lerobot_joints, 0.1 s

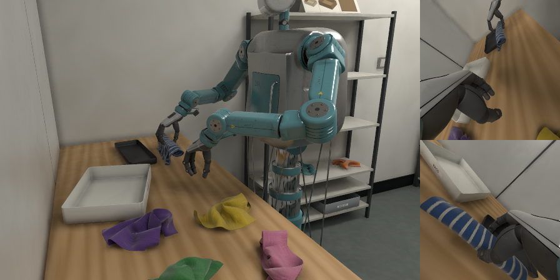R joints 3 50 -19 117 21 -59 39, 436 -317 100, 7 0 -100, 100 -1 7, 39, tips 15 21 124, 22 75 125, 4 75 125. L joints 47 43 -62 101 64 -52 -13, 452 131 112, 0 0 -100, -50 87 0, 33, tips 15 -23 124, 21 -71 126, 4 -71 125. Torso joints 376. Base. Camera 800 1097 532, -36 -89 -29, -92 38 -2
{"right_j1.pos": 3.3, "right_j2.pos": 49.5, "right_j3.pos": -19.4, "right_j4.pos": 117.0, "right_j5.pos": 20.7, "right_j6.pos": -59.3, "right_j7.pos": 39.3, "right_grip.pos": 41, "right_thumb_x.pos": 15.5, "right_thumb_y.pos": 21.0, "right_thumb_z.pos": 124.3, "right_index_x.pos": 21.5, "right_index_y.pos": 74.8, "right_index_z.pos": 125.5, "right_middle_x.pos": 3.8, "right_middle_y.pos": 75.3, "right_middle_z.pos": 125.3, "left_j1.pos": 46.8, "left_j2.pos": 43.1, "left_j3.pos": -62.1, "left_j4.pos": 101.5, "left_j5.pos": 64.1, "left_j6.pos": -52.4, "left_j7.pos": -12.6, "left_grip.pos": 35, "left_thumb_x.pos": 14.7, "left_thumb_y.pos": -22.7, "left_thumb_z.pos": 124.4, "left_index_x.pos": 21.0, "left_index_y.pos": -71.1, "left_index_z.pos": 125.5, "left_middle_x.pos": 4.2, "left_middle_y.pos": -71.0, "left_middle_z.pos": 125.3, "t1.pos": 376.1, "forward.pos": 0.0, "left.pos": 0.0, "turn_left.pos": 0.0}

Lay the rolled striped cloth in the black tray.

{"right_j1.pos": 1.1, "right_j2.pos": 54.5, "right_j3.pos": -16.6, "right_j4.pos": 113.9, "right_j5.pos": 26.2, "right_j6.pos": -52.8, "right_j7.pos": 36.5, "right_grip.pos": 26, "right_thumb_x.pos": 17.2, "right_thumb_y.pos": 43.0, "right_thumb_z.pos": 118.3, "right_index_x.pos": 21.0, "right_index_y.pos": 59.0, "right_index_z.pos": 122.3, "right_middle_x.pos": 3.9, "right_middle_y.pos": 68.6, "right_middle_z.pos": 123.9, "left_j1.pos": 46.8, "left_j2.pos": 43.1, "left_j3.pos": -62.1, "left_j4.pos": 101.5, "left_j5.pos": 64.1, "left_j6.pos": -52.4, "left_j7.pos": -12.6, "left_grip.pos": 35, "left_thumb_x.pos": 14.9, "left_thumb_y.pos": -23.2, "left_thumb_z.pos": 124.4, "left_index_x.pos": 21.0, "left_index_y.pos": -71.2, "left_index_z.pos": 125.5, "left_middle_x.pos": 4.2, "left_middle_y.pos": -70.6, "left_middle_z.pos": 125.3, "t1.pos": 376.1, "forward.pos": -0.1, "left.pos": 0.1, "turn_left.pos": 0.0}
